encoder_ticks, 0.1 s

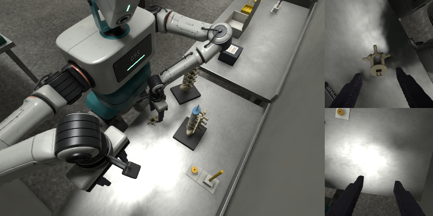R joints 132 70 -100 115 -63 111 47, 340 -330 364, 0 0 -100, 2 -100 0, 62. L joints 99 5 -118 128 80 -63 11, 230 17 66, 0 0 -100, -93 37 0, 70. Torso joints 343. Base. Camera 495 -337 873, -28 43 -86, 82 58 2
3552,2847,914,3358,1328,3309,2587,62,3169,2103,703,3500,2954,1329,2175,70,343,0,0,2048

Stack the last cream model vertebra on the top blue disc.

3552,2846,914,3357,1328,3309,2587,62,3168,2104,703,3500,2952,1330,2178,70,343,0,0,2048
